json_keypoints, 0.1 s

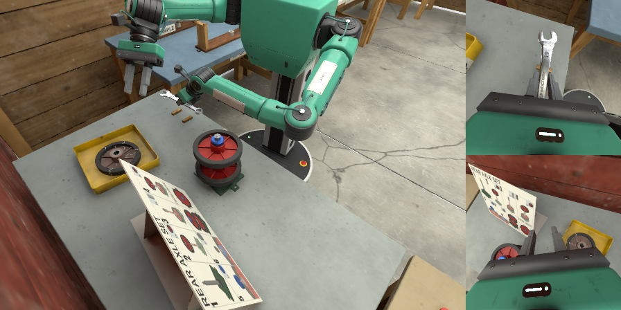R 763 -76 356, 64 27 -72, 37 -93 -1, 33. L 476 -224 92, -3 -67 -75, -100 5 0, 19. Base. Camera 1113 488 764, -56 -39 -73, -59 81 2
{"right": {"points": [685.7, -108.2, 442.2, 752.9, -51.7, 356.1, 772.8, -100.9, 355.7]}, "left": {"points": [480.2, -144.4, 181.6, 456.6, -223.4, 92.3, 495.8, -225.3, 92.2]}, "base": [0.0, 0.0, 0.000]}

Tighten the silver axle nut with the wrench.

{"right": {"points": [685.9, -107.9, 442.2, 753.1, -51.5, 356.1, 773.0, -100.7, 355.8]}, "left": {"points": [472.0, -124.1, 201.7, 471.1, -204.7, 112.3, 491.0, -202.3, 112.2]}}
